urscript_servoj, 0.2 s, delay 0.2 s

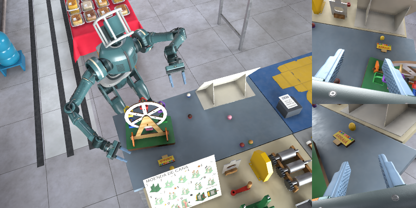R joints 50 68 -60 74 -49 30 -61, 613 -424 117, 77 44 -46, 50 -87 1, 50. L joints 112 27 -82 82 -97 69 32, 608 51 424, 65 -34 -68, -46 -89 0, 68. Torso joints 335. Base. Camera 1386 -682 1631, -50 35 -79, 66 74 -9
servoj([0.8773, 1.1867, -1.0428, 1.2877, -0.8639, 0.5252, -1.0718]) # right
rq_move(138) # right
servoj([1.9527, 0.4782, -1.4387, 1.4367, -1.6882, 1.1984, 0.5645]) # left
rq_move(98) # left
set_torso([0.335])
set_base([0.000, 0.000, 0.0000])

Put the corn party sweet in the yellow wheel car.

servoj([0.8744, 1.1897, -1.0406, 1.2900, -0.8601, 0.5244, -1.0748]) # right
servoj([1.9548, 0.4772, -1.4387, 1.4393, -1.6889, 1.2001, 0.5678]) # left
set_base([0.087, 0.046, 0.0966])
